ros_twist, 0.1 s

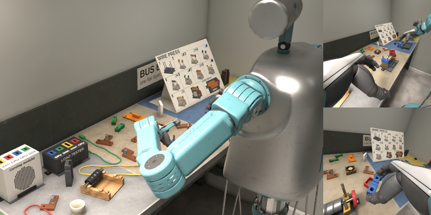R 401 -214 142, 40 34 -85, 66 -75 1, 54, tips 15 11 124, 24 80 125, 6 81 125. L 329 165 191, -29 -49 -82, -86 51 0, 72, tips 15 -3 124, 24 -90 125, 7 -90 125. Base. Camera -460 1243 1002, 55 -71 -44, -79 -61 1

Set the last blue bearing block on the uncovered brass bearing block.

right_twist: {linear: {x: 0.016, y: 0.042, z: 0.021}, angular: {x: -0.01, y: -0.01, z: 0.68}}
right_gripper: {position: 0.040}
right_thumb: {thumb_x: 0.000, thumb_y: 0.000, thumb_z: 0.000}
right_index: {index_x: 0.000, index_y: 0.000, index_z: 0.000}
right_middle: {middle_x: 0.000, middle_y: 0.000, middle_z: 0.000}
left_twist: {linear: {x: 0.000, y: 0.000, z: 0.000}, angular: {x: 0.00, y: 0.00, z: 0.00}}
left_gripper: {position: 0.073}
left_thumb: {thumb_x: 0.000, thumb_y: 0.000, thumb_z: 0.000}
left_index: {index_x: 0.000, index_y: 0.000, index_z: 0.000}
left_middle: {middle_x: 0.000, middle_y: 0.000, middle_z: 0.000}
cmd_vel: {linear: {x: 0.000, y: 0.000}, angular: {z: 0.00}}
